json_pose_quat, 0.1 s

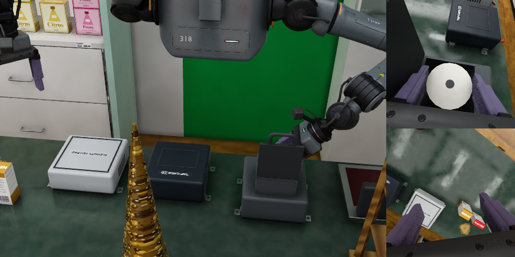R 535 -379 459, 4 4 -100, 70 -72 0, 94. L 313 212 177, 0 -73 -69, -100 -1 0, 71. Camera 1388 130 960, -83 -12 -55, -14 99 0
{"right": {"position": [0.535, -0.379, 0.459], "rotation": [0.011, -0.926, -0.376, -0.028], "gripper": 0.094}, "left": {"position": [0.313, 0.212, 0.177], "rotation": [0.280, 0.651, -0.647, 0.280], "gripper": 0.071}}

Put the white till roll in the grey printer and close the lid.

{"left": {"position": [0.313, 0.212, 0.163], "rotation": [0.279, 0.652, -0.647, 0.280], "gripper": 0.061}}
